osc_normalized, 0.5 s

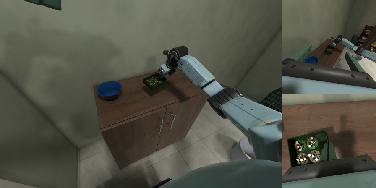R 601 -409 914, 46 3 -89, 18 -98 6, 2. L 407 35 1306, 48 -82 -31, -88 -46 -14, 110. Camera 98 -34 1296, 69 -30 -66, -40 -92 0

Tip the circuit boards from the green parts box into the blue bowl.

[0.332, 0.603, 0.134, -0.150, -0.021, 0.140, 1.00, 0.000, 0.001, 0.000, 0.000, 0.000, 0.000, -1.00]
